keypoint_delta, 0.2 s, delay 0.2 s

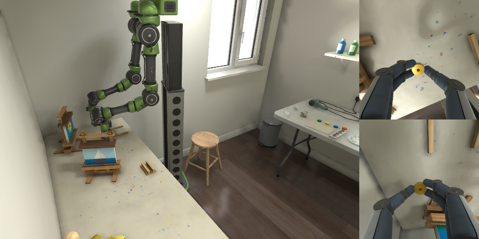R -688 868 1555, -7 99 -14, 53 -8 -84, 16, tips 0 -16 145, 12 16 146, -12 16 146. L -490 854 1292, 0 100 0, 13 0 99, 16, tips 0 17 145, 12 -15 146, -12 -16 146. Base. Camera 955, 1 47 88, 100 -1 0

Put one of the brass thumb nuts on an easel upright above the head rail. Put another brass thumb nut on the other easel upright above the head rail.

R521474519478486446446479466t500508497i500493498m500494497 L414423495490499486509500516t500492497i500507497m500507497 B500500500
